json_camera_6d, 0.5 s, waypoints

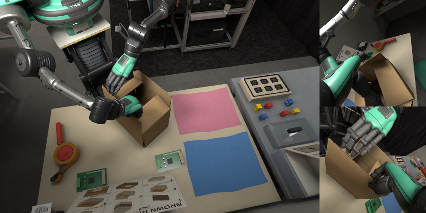R -122 29 727, 0 51 86, 57 -70 42, 0, tips 16 40 124, 23 54 126, 4 52 124, -12 49 122, -28 51 110. L -157 -114 781, 0 50 86, 68 -64 37, 96, tips 15 34 109, 21 -126 109, 4 -129 109, -13 -129 106, -30 -123 86. Base. Camera 1711, 0 -51 -86
{"right": {"position": [-0.122, 0.029, 0.727], "rotation": [-0.822, -0.490, 0.290, 0.570, -0.705, 0.423], "gripper": 0.000, "thumb": [0.016, 0.040, 0.124], "index": [0.023, 0.054, 0.126], "middle": [0.004, 0.052, 0.124], "ring": [-0.012, 0.049, 0.122], "little": [-0.028, 0.051, 0.110]}, "left": {"position": [-0.157, -0.114, 0.781], "rotation": [-0.735, -0.584, 0.345, 0.678, -0.636, 0.368], "gripper": 0.096, "thumb": [0.015, 0.034, 0.109], "index": [0.021, -0.126, 0.109], "middle": [0.004, -0.129, 0.109], "ring": [-0.013, -0.129, 0.106], "little": [-0.030, -0.123, 0.086]}, "base": [0.000, 0.000, 0.000]}

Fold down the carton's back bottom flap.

{"right": {"position": [-0.144, 0.046, 0.717], "rotation": [-0.809, -0.506, 0.299, 0.587, -0.694, 0.416], "gripper": 0.000, "thumb": [0.017, 0.059, 0.116], "index": [0.020, 0.041, 0.120], "middle": [0.004, 0.049, 0.123], "ring": [-0.012, 0.047, 0.121], "little": [-0.028, 0.051, 0.109]}, "left": {"position": [-0.160, -0.111, 0.777], "rotation": [-0.890, -0.395, 0.228, 0.456, -0.767, 0.452], "gripper": 0.096, "thumb": [0.015, 0.031, 0.111], "index": [0.021, -0.126, 0.110], "middle": [0.004, -0.127, 0.110], "ring": [-0.013, -0.126, 0.108], "little": [-0.030, -0.122, 0.088]}, "base": [0.000, 0.000, 0.000]}
